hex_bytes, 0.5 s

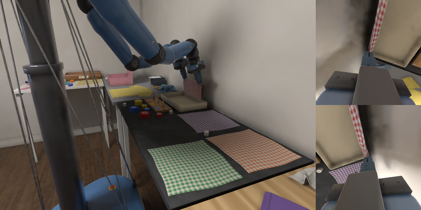R 251 221 1081, 32 94 11, 89 -34 31, 2. L 185 222 1263, 32 94 12, -89 34 -32, 2. Base. Camera 1151, 0 32 95, 100 1 0

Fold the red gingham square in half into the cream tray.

85D7C4975800800800FB87AF830973800800800FE8800800800
